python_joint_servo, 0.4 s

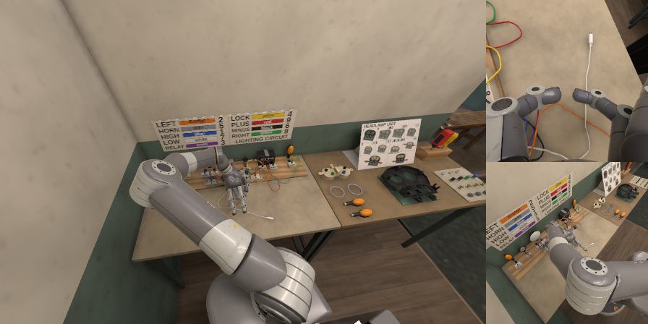R joints -39 69 -57 99 -129 -72 31, 514 -123 88, -39 -40 -83, -78 62 7, 16, tips 0 -21 158, 30 123 158, 0 19 160, -30 125 157. Torso joints 868. Base. Camera 14 123 889, 64 -29 -71, -41 -91 0
arm.servo_j([-0.684, 1.200, -0.998, 1.719, -2.260, -1.258, 0.543])
arm.gripper.move(0.016)
arm.move_thumb(0.000, -0.021, 0.158)
arm.move_index(0.030, 0.123, 0.158)
arm.move_middle(0.000, 0.019, 0.160)
arm.move_ring(-0.030, 0.125, 0.157)
torso.move(0.868)
base.move(0.000, 0.000, 0.000)

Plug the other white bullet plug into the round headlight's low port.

arm.servo_j([-0.770, 1.417, -0.991, 1.797, -2.367, -1.283, 0.605])
arm.move_index(0.030, 0.126, 0.157)
arm.move_ring(-0.030, 0.124, 0.157)
